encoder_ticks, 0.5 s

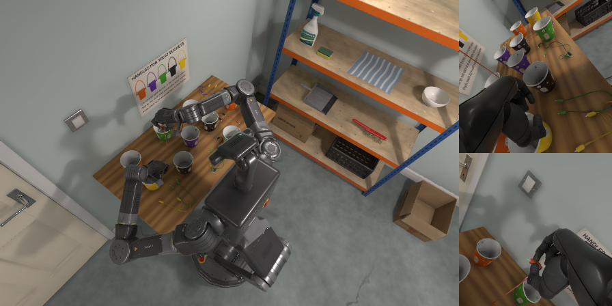R joints 102 37 -79 116 56 -75 64, 497 -44 1142, 29 10 -95, 89 32 31, 0, tips 18 36 106, 19 54 108, 6 45 63, -10 43 56, -22 42 51. L joints 57 41 -49 114 86 -80 -18, 392 87 965, -5 -1 -100, -17 98 0, 11, tips 17 -28 107, 17 -66 108, 6 -43 74, -10 -40 66, -21 -39 60. Torso joints 301. Base. Camera -151 387 2143, 27 -45 -85, -80 -60 7
3210,2464,1144,3372,2686,1200,2776,0,18,36,106,19,54,108,6,45,63,-10,43,56,-22,42,51,2696,2510,1489,3340,3025,1141,1846,11,17,-28,107,17,-66,108,6,-43,74,-10,-40,66,-21,-39,60,301,0,0,2048

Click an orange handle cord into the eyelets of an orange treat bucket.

3210,2464,1144,3372,2686,1200,2776,0,19,49,100,22,40,98,6,44,63,-11,42,56,-21,42,51,2696,2510,1489,3340,3025,1141,1846,11,17,-28,107,17,-66,108,6,-43,74,-10,-40,66,-21,-39,59,301,0,0,2048
